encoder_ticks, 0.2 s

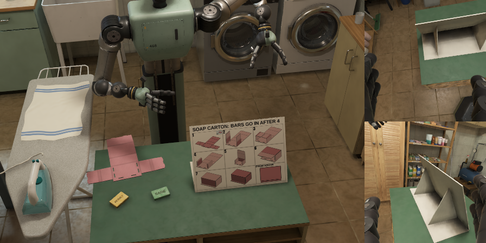R joints -7 18 8 138 -66 -3 124, 424 -34 300, 42 90 -7, 89 -40 21, 126, tips 0 -75 145, 23 74 147, 0 74 147, -23 74 147. L joints 72 126 -46 144 -57 11 -161, 381 444 400, 68 -3 -73, -21 -96 -16, 126, tips 0 76 145, 23 -74 147, 0 -74 147, -23 -74 147. Torso joints 796. Base. Camera 2028 -164 1561, -75 9 -66, 16 99 -4
1971,2252,2134,3613,1293,2011,3459,126,0,-75,145,23,74,147,0,74,147,-23,74,147,2865,3486,1520,3684,1401,2173,212,126,0,76,145,23,-74,147,0,-74,147,-23,-74,147,796,0,0,2048

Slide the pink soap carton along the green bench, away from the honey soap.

1971,2251,2134,3614,1293,2010,3459,126,0,-75,145,23,74,147,0,74,147,-23,74,147,2866,3486,1520,3684,1401,2174,211,126,0,76,145,23,-74,147,0,-74,147,-23,-74,147,796,13,-32,2081
